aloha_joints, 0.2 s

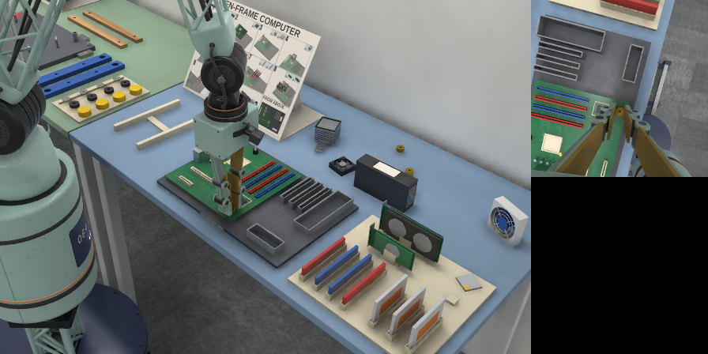R joints 4 25 141 -1 14 -145, 507 -35 836, 1 -1 -100, -61 -79 0, 19. Torso joints 20. Base. Camera 595 -1118 1744, -1 79 -61, 100 1 1
[0.069, 0.435, 2.453, -0.025, 0.248, -2.526, 0.11, 0.020, 0.000, 0.000, 0.000]

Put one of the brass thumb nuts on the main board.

[0.068, 0.441, 2.453, -0.028, 0.242, -2.431, 0.00, 0.020, 0.000, 0.000, 0.000]
